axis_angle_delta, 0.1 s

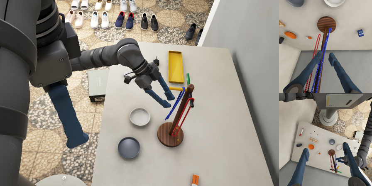R 327 -94 583, 0 0 -100, -16 99 0, 124. L 675 67 225, 51 -54 -67, 73 68 0, 25. Camera 362 -320 903, 26 54 -80, 94 -34 7

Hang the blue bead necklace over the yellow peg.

right position: 0.0 0.0 0.0
left position: -3.4 2.4 1.8; rotation: -0.24 0.93 -0.29 0.1
